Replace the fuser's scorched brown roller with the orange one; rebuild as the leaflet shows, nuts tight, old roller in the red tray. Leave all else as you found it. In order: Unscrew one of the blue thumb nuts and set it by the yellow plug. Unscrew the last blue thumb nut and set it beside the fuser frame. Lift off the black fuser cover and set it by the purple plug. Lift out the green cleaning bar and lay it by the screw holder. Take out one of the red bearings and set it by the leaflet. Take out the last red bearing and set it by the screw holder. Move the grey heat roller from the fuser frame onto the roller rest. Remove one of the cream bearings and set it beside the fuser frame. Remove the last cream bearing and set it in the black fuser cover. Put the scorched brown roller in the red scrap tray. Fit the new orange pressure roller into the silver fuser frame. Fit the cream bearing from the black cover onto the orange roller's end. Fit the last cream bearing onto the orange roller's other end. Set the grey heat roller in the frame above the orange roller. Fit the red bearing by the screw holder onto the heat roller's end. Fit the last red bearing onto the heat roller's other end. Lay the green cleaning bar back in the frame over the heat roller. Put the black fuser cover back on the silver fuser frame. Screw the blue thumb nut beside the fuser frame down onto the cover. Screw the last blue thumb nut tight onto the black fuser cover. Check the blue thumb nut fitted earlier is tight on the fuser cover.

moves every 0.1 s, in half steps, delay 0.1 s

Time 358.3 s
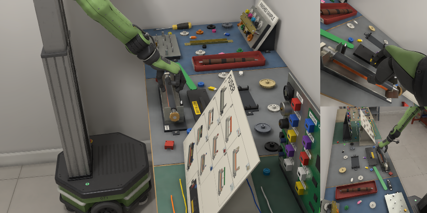C532 R498690583500600498600500505035t515522625i524572626m506571626r490540566e429585571

Rt500494501i499508501m500493495
Rt500483501i496520501m499478481
Rt500472500i494528499m500475465
Rt500472498i493526497m501481459
Ri495515497
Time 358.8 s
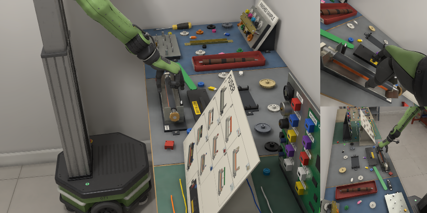C532 R498690583500600498600500505055t515501626i519595627m505547599r490540566e429585571

Rm501498484
Rm500500493
hold
hold
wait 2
R497494531494496506500t500511501i499494501
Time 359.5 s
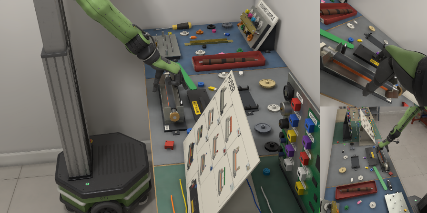C532 R498690583500600498600500505071t515488623i516604624m506544575r490540566e429585571

R492486561490490510500t500516501i499488501
R490480583489484508500t500515501i499488501
R488476591489480506500t500512500i500493499
R482472592492476502500t500513500i500493499
R478470589497474499500t500514500i500491499
